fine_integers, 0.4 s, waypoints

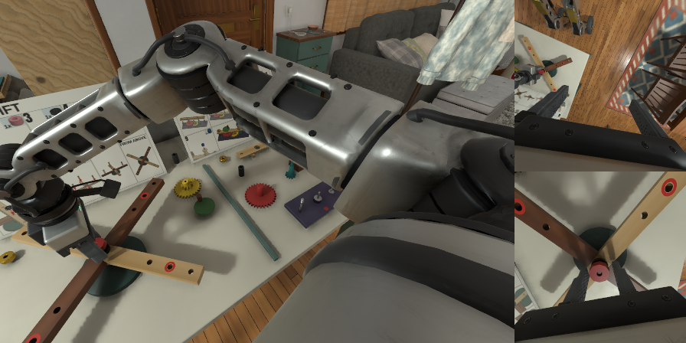R 478 24 90, 0 0 -100, -100 9 0, 43. L 339 406 546, 0 0 -100, 0 100 0, 110. Base. Head -45 44. Camera 98 -58 500, 51 -51 -69, -71 -71 0
47796,2421,9010,21241,-23135,19,4275,33950,40580,54650,-31,31404,-3,11000,0,0,0,-7842,7622

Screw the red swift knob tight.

47855,2414,9041,26534,-16812,23,4275,33958,40567,54650,-23,31409,4,11000,4,-4,0,-7813,7616
